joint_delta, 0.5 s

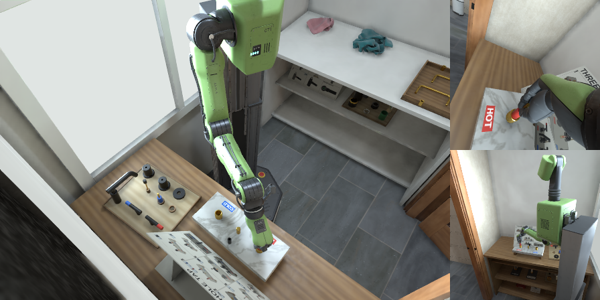R joints 17 3 81 -64 1, 578 -190 153, -4 -4 -100, 100 -3 -4, 0, tips 15 41 123, 24 53 125, 6 47 123, -10 44 56. Torso joints 932. Camera 899 -415 1160, -58 20 -79, 37 93 -3

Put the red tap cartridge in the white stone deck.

R494502473525500500t501511496i498494498m500498499r500500500
